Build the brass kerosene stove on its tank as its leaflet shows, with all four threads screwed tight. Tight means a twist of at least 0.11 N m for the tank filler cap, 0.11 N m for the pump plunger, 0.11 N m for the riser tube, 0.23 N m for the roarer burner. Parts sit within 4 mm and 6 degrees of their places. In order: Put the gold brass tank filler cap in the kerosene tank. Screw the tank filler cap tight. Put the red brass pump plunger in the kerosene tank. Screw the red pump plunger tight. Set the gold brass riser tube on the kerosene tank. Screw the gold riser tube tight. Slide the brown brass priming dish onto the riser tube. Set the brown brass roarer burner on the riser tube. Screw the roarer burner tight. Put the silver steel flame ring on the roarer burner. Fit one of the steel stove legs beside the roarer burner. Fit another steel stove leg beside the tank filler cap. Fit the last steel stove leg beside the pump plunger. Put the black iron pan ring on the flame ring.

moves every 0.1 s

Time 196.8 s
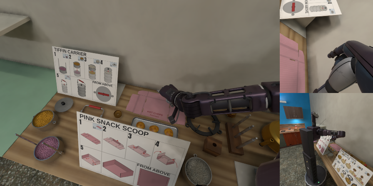C552 R530624342511591540435475572060t512490603i513587604m505537562r492534556l482532550e597556292

hold
hold
hold
hold
R490502500501495497500t500504501i499495501
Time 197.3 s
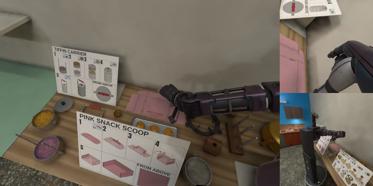C552 R530624342511591540435475572060t512490603i513587604m505537562r492534556l482532550e597557292

R480505500502490494500e490508510
R471509499502486492500t501506501i500495500
R466513499502484491500t500506501i500499500
R464515499502484491500t501518502i501488501m500500498r500500498l500501499
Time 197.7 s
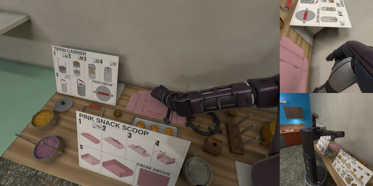C552 R519627342512588545421481559049t513496605i513578607m505537562r492534556l482532550e590559298

R462516499502483491500t500504501i500501500m501500500r499500500l500501500
R461516498502483492500t500516501i500490501m500500498r500500499l500501499e465503523
R461517497502483493500t500493498i500511497m500500501r500500501l500500501e465502521
R460517497502482493500t500504500i500501500m499500500r501500500l500499500
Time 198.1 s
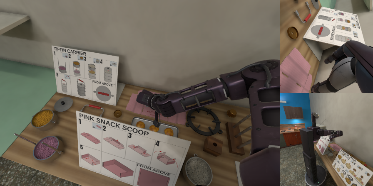C552 R504634341511586550408490538033t513508606i513570608m505537561r492534555l482533549e576560308

R459519496501482494500t501516498i501486499m500500498r500500498l500500498
R459519496501482495500t500498500i500505499m500500501r500500501l501500500
R459520497501482496500t500506500i500496500m500500499r500500499l500500499
R459521497502481497500t499483499i499516497m500500502r500500501l500500501
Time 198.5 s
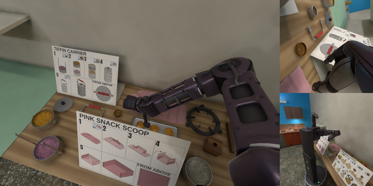C552 R487642341504584554401497513031t513510606i513571608m505537561r492534555l482533549e561564313

R459524497502481498500r500500501l500500501e462514506
R462527499502481498500e466519502
R467530500502482499500e471525498
R477528502502485500500i500501500
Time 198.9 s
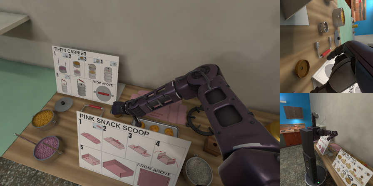C552 R472653340492583556401500486048t512499605i512581605m505537562r492534556l482533550e547572314

R488523503501489500500
R496513502501494500500
R499505500
hold
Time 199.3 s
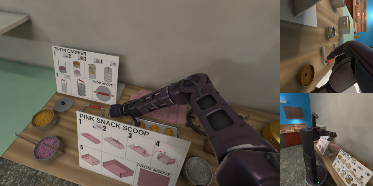C552 R468660341486582556403500476048t512498605i512581605m505537562r492534556l482533550e544578313

hold
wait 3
R500499498
hold
hold
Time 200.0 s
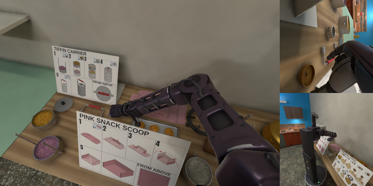C552 R469660341486582556403500476048t512498605i512581605m505537562r492534556l482533550e544578313

hold
R498507504
R496515508
R496519509
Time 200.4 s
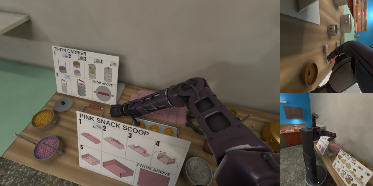C552 R468664344486582556403500476048t512498605i512581605m505537562r492534556l482533550e543581312

R496519508t500505500i500495500
R497517504
R498515501i500495500
R499509499
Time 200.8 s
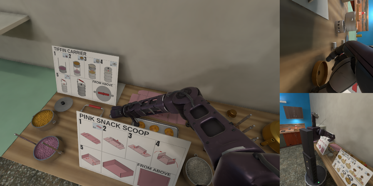C552 R467670346486582556403500476041t512503605i512576605m505537562r492534556l482533550e540588308

Rt500506500i500493500m500500499r500500499l500500499
Rt500501500i500498500m501500500l500499500
Rt500506500i500493500m500500499l500500499
Rt501511500i501489500m500500497r500500497l500500498
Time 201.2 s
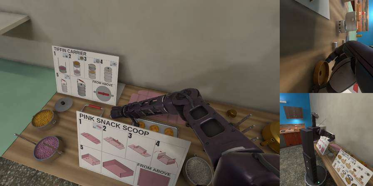C552 R467671345486582556403500476034t512507605i513570605m505537562r492534555l482533549e540589308

Rt501512499i501488499l501500498
Rt501513499i501489499m500500497l501501498
Rt501513498i501488498m500500497r500500498l501501498
Rr500500498
Ri501487498m500500497r500500498l500500498
Rr500500498l500500498
hold
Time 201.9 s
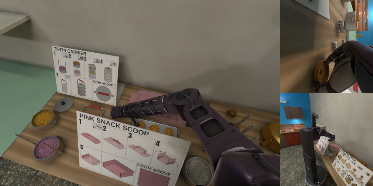C552 R467671345486582556403500476027t513511604i513566605m505537555r492534550l482534545e540589308

R500498500m500500498r500500498l500500498
R505490500500503500500
R512480500500507501500
R526476501500512501500m500501499r499501499l500501499
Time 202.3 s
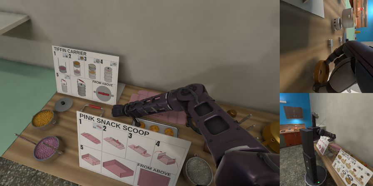C552 R471665346489582557402499483027t513511604i513566605m505537554r492534548l482533543e543585310

R539477502500517501500
R548481502499520501500e543484499
R551485503499520501500e543488495
R553489503499520501500r500501499l500501500e541492491
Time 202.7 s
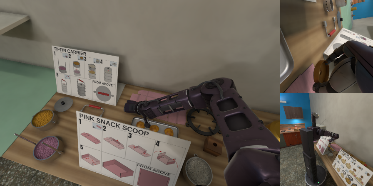C552 R491658347504582557401498510028t513511604i513566605m505538553r491535548l482534543e560578310

R552491503500520501500e539494488
R553491503500520501500e538494486
R553491503499520501500e537494484
R553490502499520501500e535492483
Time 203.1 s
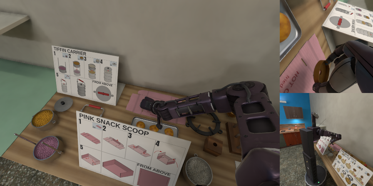C552 R514654349518583552408496538028t513511604i513566605m505538553r491535547l482535543e576576304

R553489500499520500500e533490482
R553487499499520500500e531488482
R552485499499520500500e530486481
R551484498499519500500e528486480
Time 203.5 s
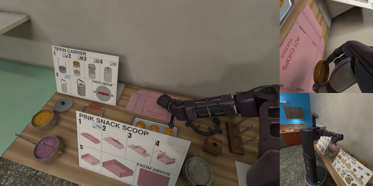C552 R536649349531584544422496562028t513511604i513566605m505538553r491535547l482535543e589571297

R552482497499520500500e528486477
R552481496499520500500e526484477
R552479495499520500500
R550479494499520500500
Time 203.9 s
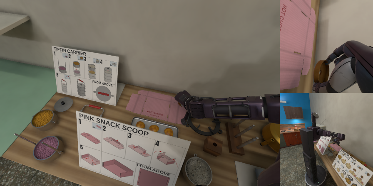C552 R558641347541585533442497582028t513511604i513566605m505538553r491535547l482535543e600565287

R549478493499520499500
R550477492499520499500
R550479490498520499500
R551480490498520499500
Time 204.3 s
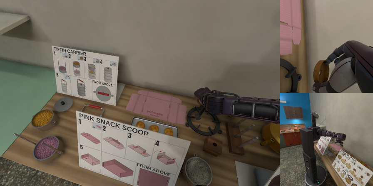C552 R580633343549585518468499595028t513511604i513566605m505538553r491535547l482535543e608560276

R551482489499521499500e513489475
R551484488499520499500e511490476
R551485487499520499500
R552487485499520499500
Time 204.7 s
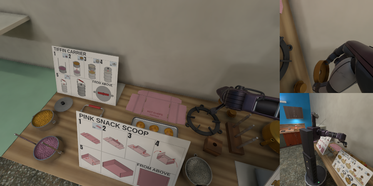C552 R602626338552585502496500600028t513511604i513566605m505538553r491535547l482535543e613556266

R553489484499520499500
R552491484499520499500
R552493483499520498500
R552494483499520498500
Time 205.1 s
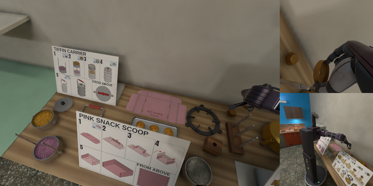C552 R624623330551585486525501597028t513511604i513566605m505538553r491535547l482535543e615556257

R552495482499520498500
R552497481499520499500
R552498480499520498500
R552499480499520498500
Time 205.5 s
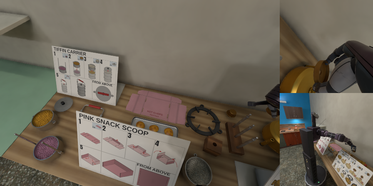C552 R646622322546583470552502586028t513511604i513566605m505538553r491535547l482535543e616555254

R551499480500520498500
R551501480500519498500t499512499r500501500
R551502480500520498500
R550505481499520498500
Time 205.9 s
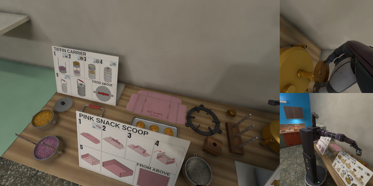C552 R667623313537583458574502567028t511511604i513565605m505538553r492536547l482535543e615556256

R545507483499518498500
R533509487500513498500t502513498e492506529
R520509492500509498500e491508526
R509504497
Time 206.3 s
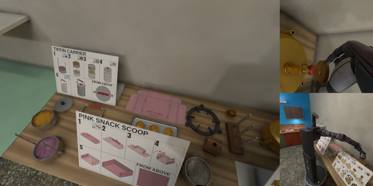C552 R680627308530582451585501553028t512511604i513565605m505538553r492536547l482535543e612558267

R502502498500501499500
hold
hold
hold
hold
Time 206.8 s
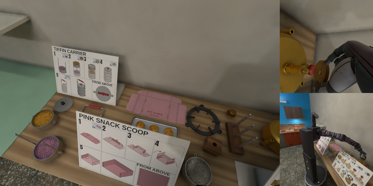C552 R680627308530582451585500553028t512511604i513565605m505538553r492536547l482535543e611559268

R497499500
hold
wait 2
R498500500
R498503499
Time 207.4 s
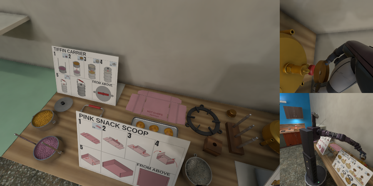C552 R680628308530582451585500553028t512511604i513565605m505538553r492536547l482535543e611559268

R498504499501500500500
R498505499
R498505499
R498505499
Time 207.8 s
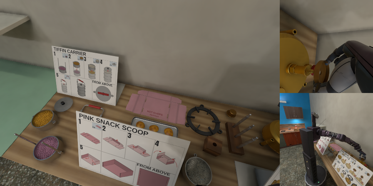C552 R680630308530582452585500553028t512511604i513565605m505538553r492536547l482535543e611560268

R498504500501500500500
R498504500
R498505499
R498505499
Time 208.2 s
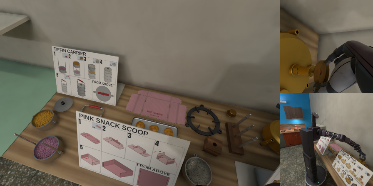C552 R680632308530583453585500553028t512511604i513565605m505538553r492536547l482535543e611562269

R498505499
R498505499
R498505499
R498505500
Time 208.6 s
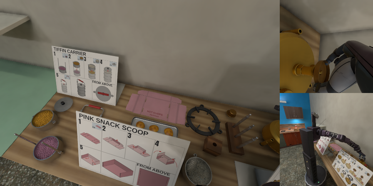C552 R680635308530583453585500553028t512511604i513566605m505538553r492536547l482535543e610563271

R498505500
R498504500
R498502499
hold
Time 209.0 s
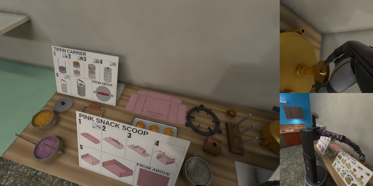C552 R680637308530583453585500553028t512511604i513566605m505538553r492536547l482535543e609565272

Rt503512499i501488498
hold
Rt502509499i501491499
Rt500503500i500497500
Rt499499500i500501500
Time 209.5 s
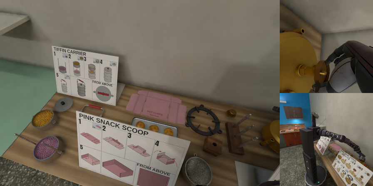C552 R680637308530583453585500553030t511510604i512567605m505538553r492536547l482535543e609565272

Rt499497500i500503500
Rt500495500i500505500
Rt501491500i501509500m500499504r500498502l500498502
Rt501494500i500507500m500499506r500497503l500499502
Rt501497500m500499506r500500504l501498505
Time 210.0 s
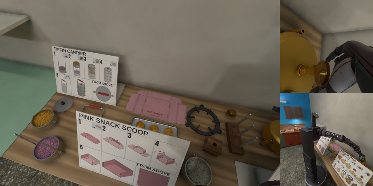C552 R680637308530583453585500553041t512503604i512576605m505537558r492534549l481534545e609565272

Rm500500505r500500503l500499503
Rm500500504r500500502l501498503
Rr500500502l501499502
Rr500500502l501500501
Rl500500501
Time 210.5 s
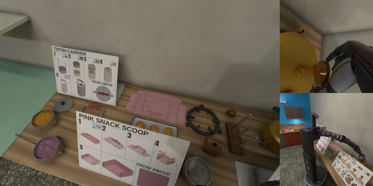C552 R680637308530583453585500553041t513503604i512576605m505537562r492534553l482532548e609565272

R498497499r500500502l500500501
R496488501500497500500l500500501
R493478504499494499500t500504500i500496500r500500502
R485473511498488499500r500500501
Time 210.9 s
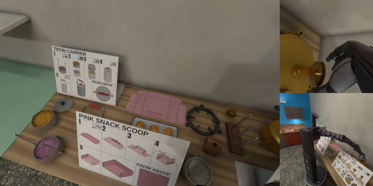C552 R679633309533582454582499557040t512503604i512575605m505537562r492534555l482532550e611561268

R476475518498484499500
R467484526497481500500t500504500i500496500
R462494530496480500500t500499500i501500500
R460501531495481501500t500504500i500495500
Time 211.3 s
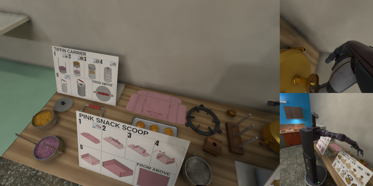C552 R667626319544580460565502576033t512508604i512571605m505537562r492534555l482532550e614557263

R459504530495481501500t500499500i500501500
R457505529495481502500
R456505527495481503500
R455505526495481504500
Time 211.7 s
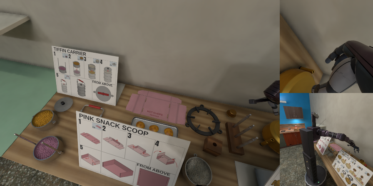C552 R650628331552579467542509590034t512507604i512571605m505537562r492534555l482532550e612557266

R456505524495482505500
R462504521496485505500
R471502515497489504500
R483501508498494503500
